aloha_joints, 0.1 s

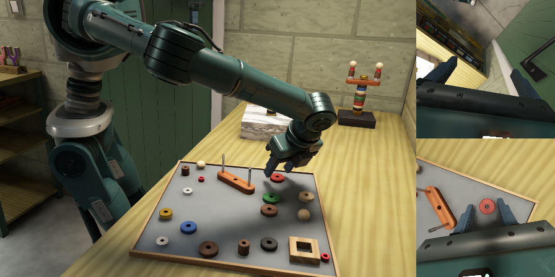R joints 77 56 -102 67 -56 72 -107, 481 -340 41, -14 48 -87, 96 29 0, 47. L joints -5 111 21 122 115 -91 37, 330 350 305, 0 0 -100, 0 100 0, 110. Torso joints 459. Base. Camera 220 -1041 436, 11 91 -40, 99 -12 1
[-0.093, 1.936, 0.361, 2.129, 2.015, -1.587, 0.646, 1.00, 1.353, 0.973, -1.779, 1.167, -0.983, 1.263, -1.861, 0.43, 0.459, 0.000, 0.000, 0.000]

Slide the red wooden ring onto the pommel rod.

[-0.092, 1.939, 0.363, 2.125, 2.019, -1.590, 0.645, 1.00, 1.370, 0.970, -1.817, 1.168, -0.961, 1.247, -1.870, 0.43, 0.458, 0.000, 0.000, 0.000]
